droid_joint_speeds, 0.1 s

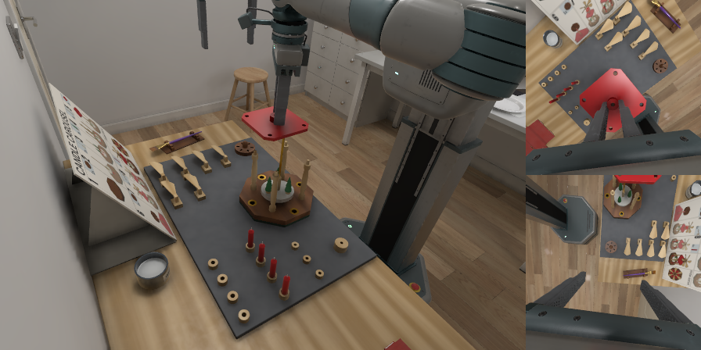R joints 107 60 -83 110 -74 107 -34, 524 -360 344, 0 0 -100, 100 -6 0, 128. L joints 101 12 -88 96 -79 93 55, 557 -39 271, 1 0 -100, -50 -87 0, 25. Torso joints 757. Base. Camera 952 495 622, -44 -65 -62, -85 52 6

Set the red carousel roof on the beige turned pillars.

[0.00, 0.00, 0.00, 0.00, 0.00, 0.00, 0.00, 0.00, -0.04, 0.02, -0.09, 0.10, -0.06, -0.10, 0.07, 1.00, 0.000, 0.000, 0.000, 0.00]
